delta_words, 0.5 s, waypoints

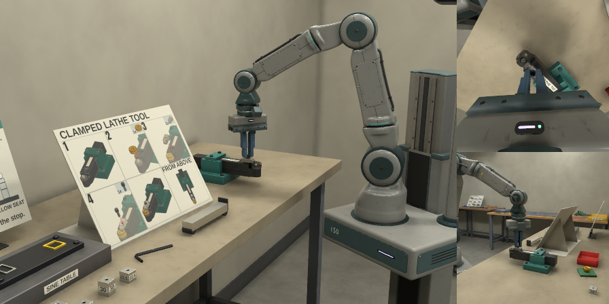R 60 440 1728, 1 100 1, -93 1 -38, 11. Base. Camera 1388, 0 25 97, 100 0 0

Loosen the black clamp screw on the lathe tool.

R left 1 near 1 ccw 18 open 10 B500500500
